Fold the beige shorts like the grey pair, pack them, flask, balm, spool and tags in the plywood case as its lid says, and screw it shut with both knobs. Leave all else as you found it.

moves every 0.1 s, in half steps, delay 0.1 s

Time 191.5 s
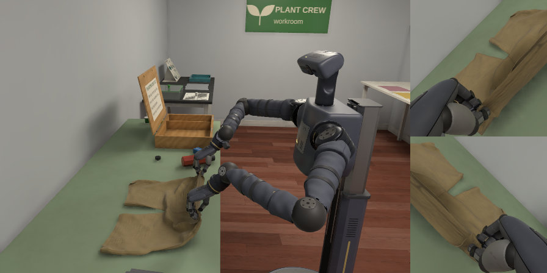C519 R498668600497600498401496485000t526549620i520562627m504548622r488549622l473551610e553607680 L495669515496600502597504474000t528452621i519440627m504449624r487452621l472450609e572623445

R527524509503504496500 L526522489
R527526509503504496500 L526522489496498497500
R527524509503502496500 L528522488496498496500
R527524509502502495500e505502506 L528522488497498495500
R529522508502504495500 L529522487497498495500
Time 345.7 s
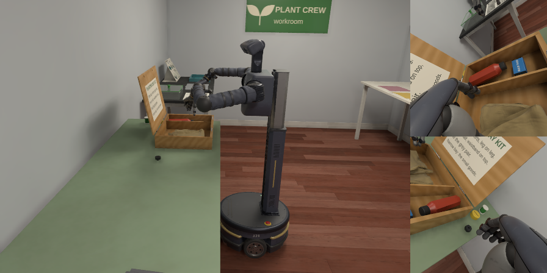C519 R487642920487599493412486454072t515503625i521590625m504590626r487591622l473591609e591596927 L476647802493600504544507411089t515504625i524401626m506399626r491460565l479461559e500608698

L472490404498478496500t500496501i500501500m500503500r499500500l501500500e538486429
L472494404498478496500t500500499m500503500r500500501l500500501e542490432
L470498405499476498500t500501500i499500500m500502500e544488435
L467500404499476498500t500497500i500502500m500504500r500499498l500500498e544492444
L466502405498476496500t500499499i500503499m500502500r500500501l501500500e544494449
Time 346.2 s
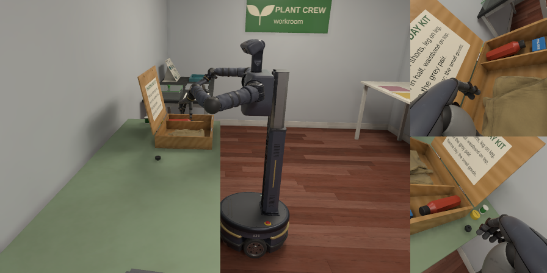C519 R487642920487599493412486454072t515503625i521590625m504590626r487591622l473591609e591596927 L468646776494600502563505422087t515504625i523401626m506403625r490460565l479461559e512605680

L464504406498474496500t500499499i500503499m500503500r500500501
L464506406499474498500t500500499i500502499l500500501
L464506406501476497500t500501500i500501500
L463506404501476497500t500494501i500503501m500503500r500500499l500500499
L463506404499476498500t500497500i500504500r500500499l501500500
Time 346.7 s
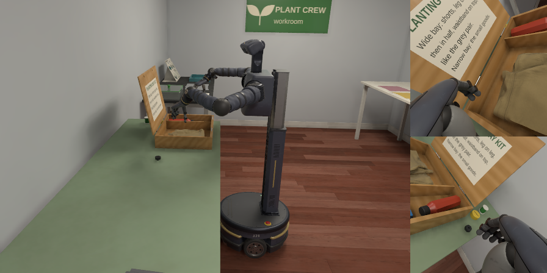C519 R487642920487599493412486454072t515503625i521590625m504590626r487591622l473591609e591596927 L458647751497600502579503439080t515501625i523405625m506406625r490460566l479461559e523605668

L463508404499476498500t500498500i500502500m500501500l501500500
L464508406499474498500t500496500i500503500m500503500r500500498l500500499e533492477
L465508408499474498500t500501500i501500500m500501500r500500501l500500501e527490482
L463510409499476498500t500498500i500502500m500502500r499500500l499500500
L463518413499476498500t500500499i500502500m500502500r500500501l500500501
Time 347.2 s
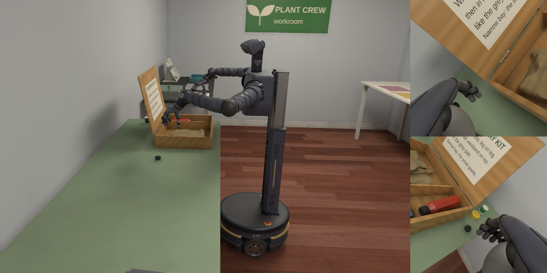C519 R487642920487599493412486454072t515503625i521590625m504590626r487591622l473591609e591596927 L448649726499600501591501459073t515498625i524409626m506409625r490460566l479461559e531604663

L461526419499476498500t500498499i500504500m500504500
L461536428499476498500t500497500
L461548437500476500500t500495500i500504500m500505500
L462560447500476500500t500497500i500501500m500501500
L466568459498478501500t500493500i500502500m500503500r500500499l500500499
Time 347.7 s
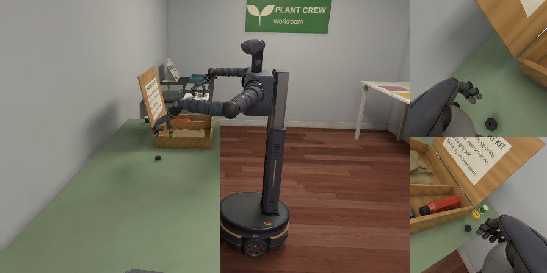C519 R487642920487599493412486454072t515503625i521590625m504590626r487591622l473591609e591596927 L437660707500600501598500480063t515493624i524414626m506415625r490460566l479461560e531607663

L471570470498484501500t500501500i500499500m500501500r500500501l501500500
L476570479498490501500t500496500i500502500m500503500r500500499e485520514
L481568485t500499500i500503500r500500501l500500501e487520513
L488550490t500496500i500501500e489516510
L496524496t500492500i500503500m500504500r500500498l500500498
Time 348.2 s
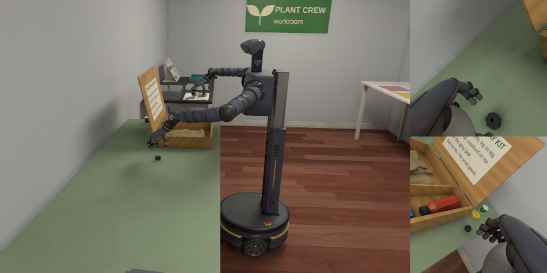C519 R487642920487599493412486454072t515503625i521590625m504590626r487591622l473591609e592596927 L431678701500600500599500489057t515489624i524416626m506417625r490460566l479461560e527613667

Lt500501500i500501500m501500500r499500500l501500500
Lt500502500m500499500
Lr500500501l500500501
L500508500t500501500i500501500m499500500
L500522500m500501500
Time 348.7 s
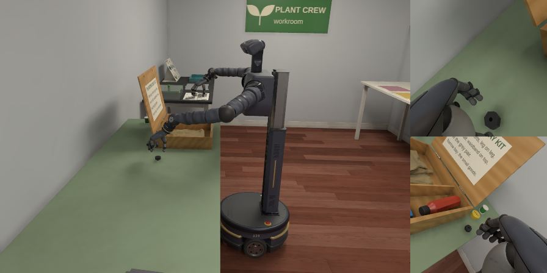C519 R487642920487599493412486454072t515503625i521590625m504590626r487591622l473591609e592596927 L431679701500600500599500489056t515489625i524417626m506417625r490460566l479461560e527613667

L502532499t500497500
L502534499t500493500i500503500m500503500r500500498l500500499
L500534500t500498500i500501500m500501500r500499500l501500500
L499532498500502500500t500494499i500504499m500504499r500500499l500500499
L500526500t500502500i500501500m501500500r500500501l500500501
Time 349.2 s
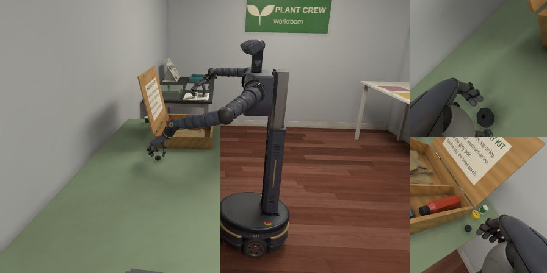C519 R487642920487599493412486454072t515503625i521590625m504590626r487591622l473591609e591596927 L431688701500600500599500488049t515484624i524420625m506420625r490460565l479461559e526617669

L500512500m500499500
Li500499500m500499500
Lt500502500i500499500
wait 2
Lt500495500i500505500m500504500
hold
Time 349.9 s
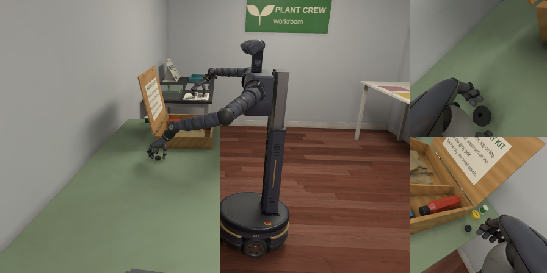C519 R487642920487599493412486454072t515503625i521590625m504590626r487591622l473591609e591596927 L431689701500600500599500488050t515486624i524421625m506421625r490460566l478461560e526617669

Lt500495500i500505500m500504500
Lt500496500i500505500m500504500
Lt500496500i500504500m500504500
Lt500499500i500501500m500501501
Lt500495499i500503500m500502500l501500499
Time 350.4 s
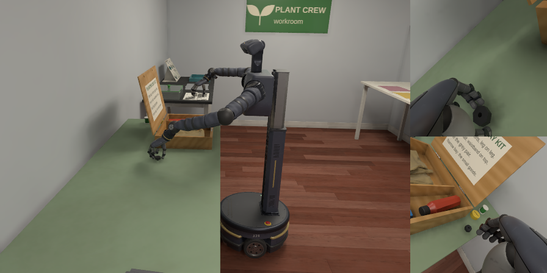C519 R487642920487599493412486454072t515503625i521590625m504590626r487591622l473591609e591596927 L431689701500600500599500488037t515479624i524428625m506426625r490460566l478461560e526617669

Lt500498500i500501500m500502500
Lt500495499i500503499m500503499
Lt500499500i500503500m500503500
Lt500496500i500504500m500509500
Lm500504501
Lt500502500i500505500m500499500
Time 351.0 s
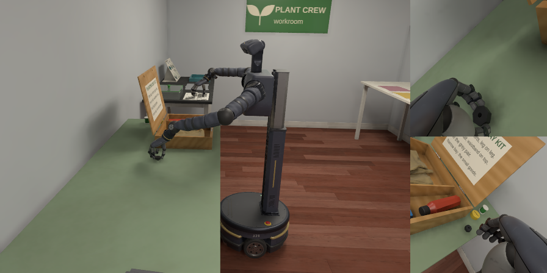C519 R487642920487599493412486454072t515503625i521590625m504590626r487591622l473591609e591596927 L431689701500600500599500488029t515476624i524432625m506432625r490460566l479461559e526617669

Li500502500
Lt500491498i499503499m500506498r500500499
Lt501482496i499505498m500510497r500500497l500500498
Lt501488498i499503499m500507499
Lt501488498i500505499m500506499r500500497l501500497
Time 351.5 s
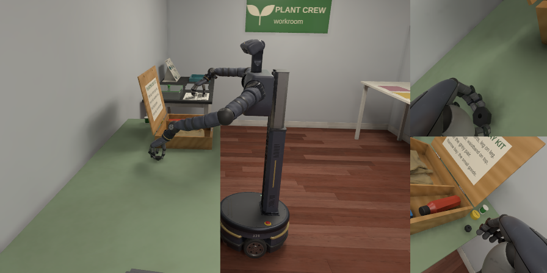C519 R487642920487599493412486454072t515503625i521590625m504590626r487591622l473591609e591596927 L431689701500600500599500488027t515475624i523434625m507433625r490460564l479461558e526617669

Lt501486497i499506499m499508498r500500497
Li499507498r500500497l501499497
Lt501485496r500500497
Lm500508497r500500497l500500498
Ll500500498
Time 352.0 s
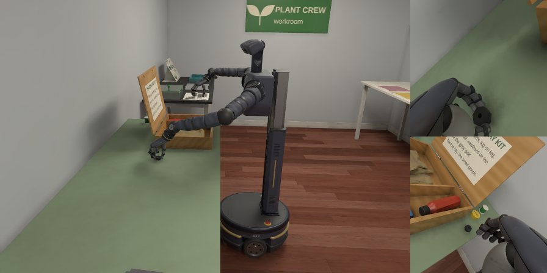C519 R487642920487599493412486454072t515503625i521590625m504590626r487591622l473591609e591596927 L431689701500600500599500488026t516475624i523434625m506433625r491460559l479460554e526617669

Lr500499498l500500498
hold
L500488500
L500466500t500486496r499499499l500499499
L500446500
L501440502
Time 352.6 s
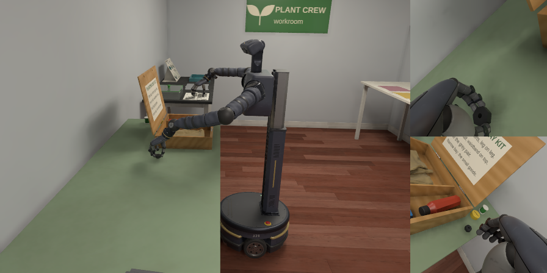C519 R487642920487599493412486454072t515503625i521590625m504590626r487591622l473591609e591596927 L431683701500600500599500488026t516475624i523434625m506433625r490459557l479459552e527615668

L502454499r500499499l500499499
L500478500
hold
hold
hold
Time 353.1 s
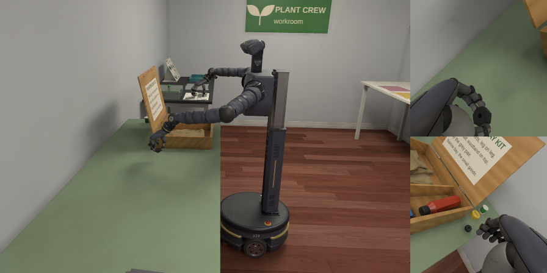C519 R487642920487599493412486454072t515503625i521590625m504590626r487591622l473591609e591596927 L431677701500600500599500488026t516475624i523434625m506433625r490458556l478458551e527613667

hold
Rt500498500i500503500m500501500r500499500
Rt500494500i501508500m501505500r500484497l500494502
Rt500489499i502511500m502511500r501459480l504468499
Rt500487499i502510500m502514500r503452455l507448478
Ri501506499m502511499r503468451l506456454
Ri501504499r502488468l502481453 Lt499486497i500505499m500508497r500499499
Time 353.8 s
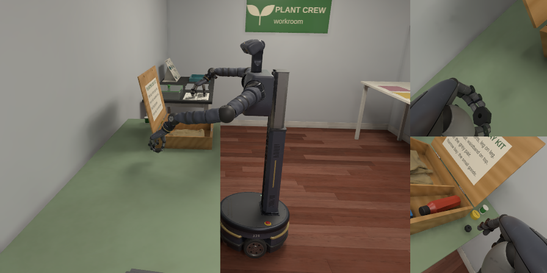C519 R487642920487599493412486454096t515489623i523603625m506604626r490541581l479539589e591596927 L431677701500600500599500488026t516475624i523434625m506433625r490458556l478458551e527613667

Rm500502500l499499472
Rr500500498l500501494
R500500496t501500500i500501499m500499500r500501496l501500497 L502496499
R500498478499502498500t502500500m500499500 L512476501500502500500
R498498456496506497500t500502501i500498501m500498500r500500497l500501498 L522454500500506500500t500484496i499506498m500509496e520472481
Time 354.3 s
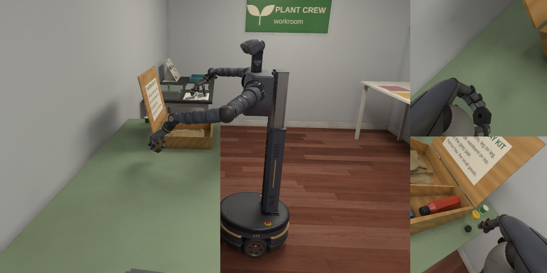C519 R487642918488599493412486454096t516489623i524604624m506605625r490540567l479538560e592596927 L432675701500600500599500487026t515475624i524434625m506433625r490457556l478458551e528612666

R498496438495512498500t501502501m500498500 L533438499500512500500
R497494428492516497500t499503501i500497501m500497500 L540430500502516499500
R496494421492518497500 L546424502502518499500t500482495m499510496
R493496419494518496500t499502500i500498500m500497500 L550426502500518500500t501480494i499507498m499511496
R491496420494516496500i500499500 L556432505500522500500t501479494i499508498
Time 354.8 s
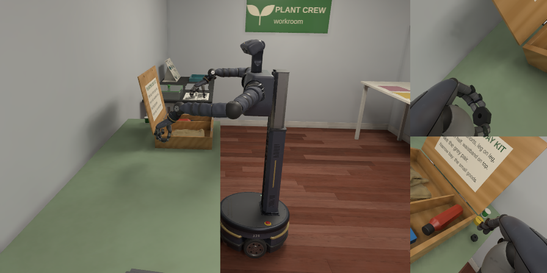C519 R486641899489599489406486468095t515492624i524601625m506602625r490540566l479539560e591596927 L443657701499600500596501473026t515475624i524434625m506433625r490457556l478458551e538605659

R488496423492516497500t500501500m500499500 L563442509500528500500
R485496427493516499500i500499500m500499500 L569450512502532499500
R485498429493516499500t500501500m500499500 L575456511502534499500
R482498429493516499500i500499500 L578460512500534500500
R480498429495516498500t500502500 L576462513499534498500
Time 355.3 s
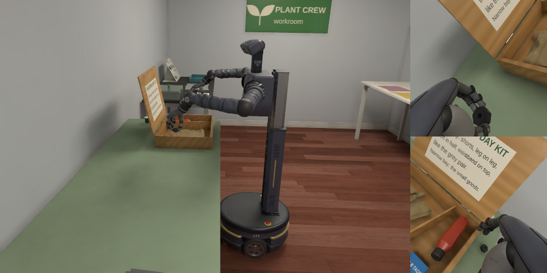C519 R482640879489598485402486483091t515494624i524600625m506600625r490540566l479539560e582597928 L462644704499600500585501447025t515474624i524434625m506433625r490457556l478458551e552600653

R480498434495516498500i500499500m500499500 L574464514501534497500
R483498439496516500500t500502500e445504497 L569466512502534499500
R486496446496514500500t500500501m500499500e451502496 L561472510502528499500
R489496456496510500500m500499500e460502496 L549476509500520500500
R494500474 L530486505499510498500
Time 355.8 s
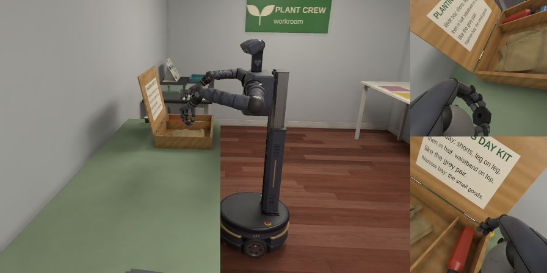C519 R477640863487598482401486496090t515494625i524599625m506599625r490540566l479539560e568599927 L479635707499600500568501427025t515474624i524434625m506433625r490457556l478458551e564597651

Rt500501500
hold
hold
hold
B500500504
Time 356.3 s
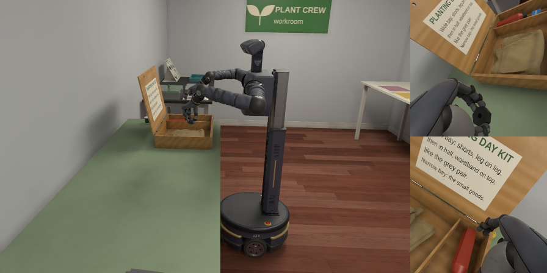C519 R477640862487598482401486496088t515495625i524599625m506599625r490540566l479539560e567599927 L480635707500600500567500426025t515474624i524434625m506433625r490457556l478458551e564597651

B500500510
B500500518
B500500525
R499498498 L501500497 B500500532
B500500538
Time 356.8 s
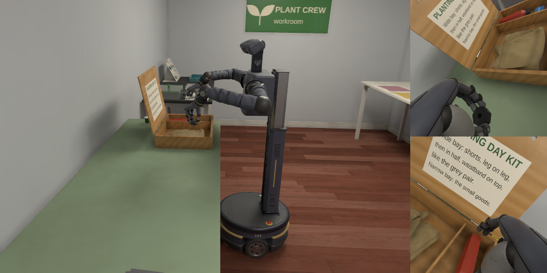C519 R472640854489598481402486489088t515495625i524599625m506599625r490540566l479539560e557599924 L486635699500600500572500431025t515474624i524434625m506433625r490457556l478458551e574597649

R499500498 B500500544
L502500499 B500500550
B500500556
L502500499 B500500561
R501498497 Lt502480494i498508498m500512495 B500500566
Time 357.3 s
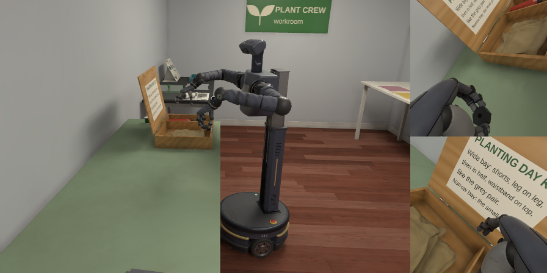C519 R461640829492598479405486470088t515495625i524599625m506599625r490540566l479539560e531599914 L506635679500600500584500446025t515474624i524434625m506433625r490457556l478458551e602597648

B500500570
B500500574
B500500578
L502500499 B500500581
B500500583
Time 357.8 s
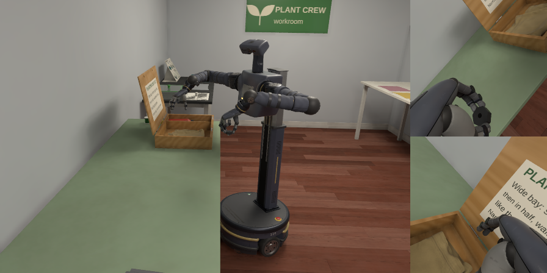C519 R455640789499598478417486445088t515495625i524599625m506599625r490540566l479539560e498599892 L540635659500600500596500472025t516474624i523434625m506434625r490457556l478458551e641597655

B500500584
B500500585
B500500586
B500500586
B500500585
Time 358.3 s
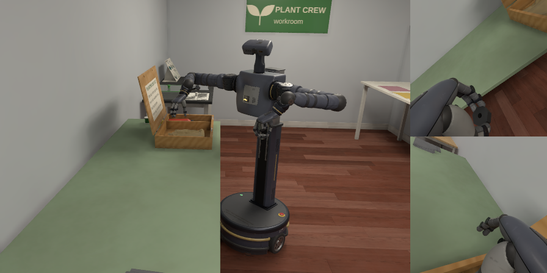C519 R462640745505598479439487422088t515495625i524599625m506599625r490540566l479539560e471599856 L583635648500600500600500503025t516474624i523434625m506434625r490457556l478458551e680597676

Lt500480495 B500500583
B500500581
B500500578
B500500575
B500500571
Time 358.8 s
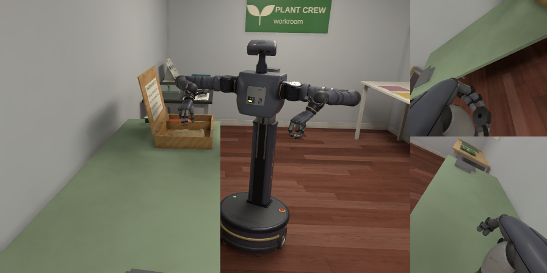C519 R481640708511598481464487408088t515495625i524599625m506599625r490540566l479539560e456599816 L625635651500600500595500533026t515475624i523434625m506434625r490457556l478458551e709597706

B500500567
L498498501 B500500562
B500500557
B500500551
R498500501 B500500546
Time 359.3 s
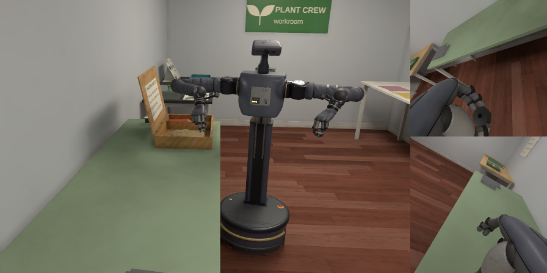C519 R502640684515598484486486402088t515495625i524599625m506599625r490540566l479539560e454599784 L655635661500600500585500553026t515475624i523434625m506434625r490457556l478458551e725597734

B500500539
B500500533
R498500501 L497500499 B500500526
B500500519
R498500501 Lt499480494 B500500511
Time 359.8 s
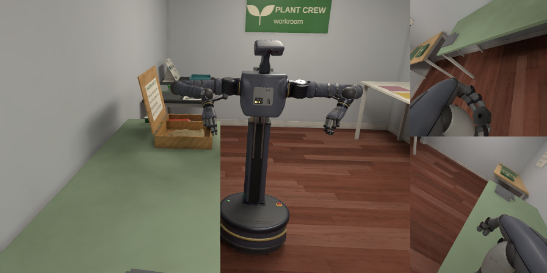C519 R514639674517598486498486401088t515495625i524599625m506599625r490540566l479539560e455599768 L669635669500600500578500563026t515475624i523434625m506434625r490457556l478458551e730597749

R497500504
B497500501
R500500500 B492500500
B485500500
B479500499
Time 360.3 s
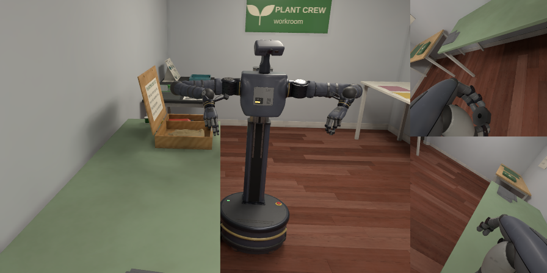C519 R515640677517598487499487401088t515495625i524599625m506599625r490540566l479539560e456599771 L671635672500600500577500563025t514474624i523434625m506434625r490457556l478458551e731597754

B473500500
B467500500
B462500500
B457500500
B452500500
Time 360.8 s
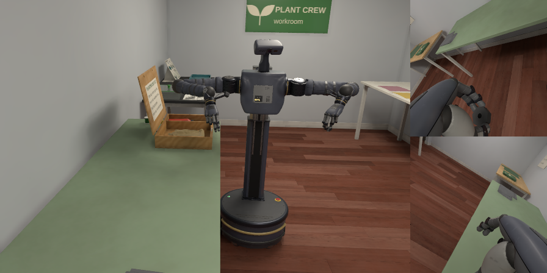C519 R517640695517598487498487401088t515495625i524599625m506599625r490540566l479539560e458599789 L673635691500600500577500563025t514474624i523434625m506434625r490457556l478458551e733597772

B447500500
L499498503 B442500500
B439500501
B436500501
B433500500
